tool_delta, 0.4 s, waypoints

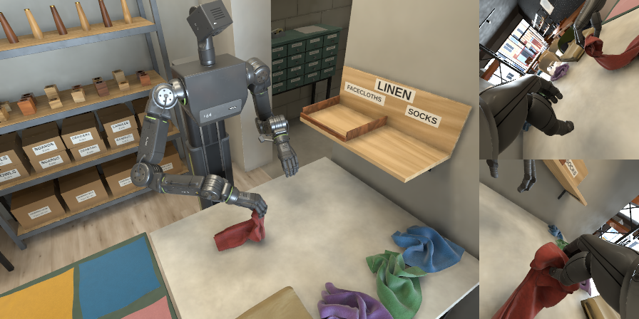R 14 768 735, 37 93 -4, 93 -37 -9, 4, tips 16 33 103, 17 51 105, 3 49 105, -11 45 102, -24 46 92. L 134 736 917, 12 97 -22, -15 24 96, 44, tips 12 -11 104, 18 -67 105, 4 -68 105, -11 -68 102, -23 -70 91. Base. Camera 907, -4 58 81, 100 8 0

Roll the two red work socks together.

R500504510499499500496t498510496i500491497m500497499r500499500l500500500 L500500500500500500501t500500500i500500500m500500500r500500500l500500500 B500500500
